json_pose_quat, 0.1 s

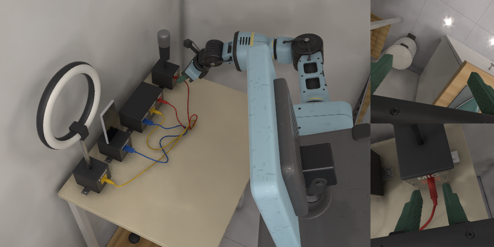R 497 -662 878, 57 -17 -81, -29 -96 0, 31. L 290 320 1153, 0 0 -100, 0 100 0, 110. Base. Camera 286 466 2024, 11 -62 -78, -98 -17 0
{"right": {"position": [0.497, -0.662, 0.878], "rotation": [0.044, 0.940, -0.139, 0.309], "gripper": 0.031}, "left": {"position": [0.290, 0.320, 1.153], "rotation": [0.000, 0.000, -1.000, 0.000], "gripper": 0.110}, "base": [0.000, 0.000, 0.000]}

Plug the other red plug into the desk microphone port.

{"right": {"position": [0.476, -0.657, 0.906], "rotation": [0.044, 0.944, -0.139, 0.296], "gripper": 0.044}, "left": {"position": [0.289, 0.321, 1.153]}}
